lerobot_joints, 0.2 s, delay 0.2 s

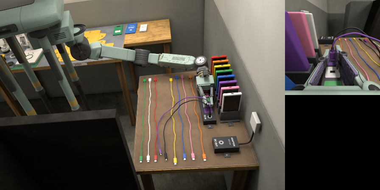R joints -6 62 62 57 56 65 78, 775 -454 833, -25 -94 -23, -97 26 0, 15. Torso joints 617. Base. Camera 403 -1226 1665, 7 75 -66, 97 -22 -15
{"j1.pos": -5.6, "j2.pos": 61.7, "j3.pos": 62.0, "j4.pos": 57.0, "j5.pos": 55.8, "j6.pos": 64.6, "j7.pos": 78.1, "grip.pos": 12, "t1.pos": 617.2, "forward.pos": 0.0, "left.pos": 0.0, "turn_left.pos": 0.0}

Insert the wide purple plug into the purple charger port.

{"j1.pos": -5.6, "j2.pos": 62.1, "j3.pos": 63.0, "j4.pos": 56.7, "j5.pos": 56.8, "j6.pos": 64.7, "j7.pos": 77.5, "grip.pos": 0, "t1.pos": 617.1, "forward.pos": 0.0, "left.pos": -0.2, "turn_left.pos": 0.0}
